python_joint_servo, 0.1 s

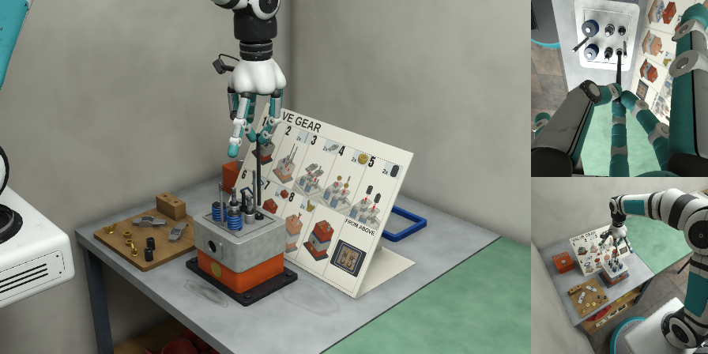R joints 3 20 98 -1 63 46, 590 -29 302, -1 -2 -100, 67 -74 1, 2, tips 0 -9 146, 95 -31 143, 5 6 146, -7 8 147, -100 -33 140. Torso joints 744. Base. Camera -161 -920 755, 59 69 -42, 75 -66 -1
arm.servo_j([0.047, 0.346, 1.715, -0.024, 1.092, 0.797])
arm.gripper.move(0.002)
arm.move_thumb(0.000, -0.009, 0.146)
arm.move_index(0.095, -0.031, 0.143)
arm.move_middle(0.005, 0.006, 0.146)
arm.move_ring(-0.007, 0.008, 0.147)
arm.move_little(-0.100, -0.033, 0.140)
torso.move(0.744)
base.move(0.000, 0.000, 0.000)

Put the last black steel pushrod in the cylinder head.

arm.servo_j([0.048, 0.362, 1.735, -0.024, 1.053, 0.796])
arm.gripper.move(0.000)
arm.move_thumb(0.000, 0.001, 0.141)
arm.move_index(0.100, -0.032, 0.140)
arm.move_middle(0.000, 0.000, 0.142)
arm.move_ring(-0.001, 0.001, 0.141)
arm.move_little(-0.099, -0.032, 0.140)
